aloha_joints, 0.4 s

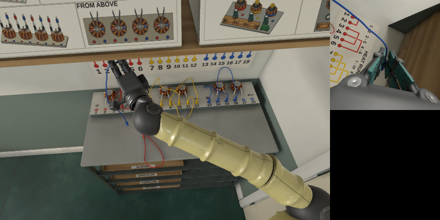R joints 104 47 105 123 -140 -43 150, 723 17 520, 77 64 -1, -7 10 99, 11. Torso joints 588. Base. Camera 302 -233 965, 53 13 -84, 20 -98 -3
[1.810, 0.820, 1.832, 2.154, -2.446, -0.759, 2.619, 0.09, 0.588, 0.000, 0.000, 0.000]

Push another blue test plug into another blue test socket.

[1.810, 0.820, 1.832, 2.154, -2.446, -0.759, 2.619, 0.06, 0.588, 0.000, 0.000, 0.000]
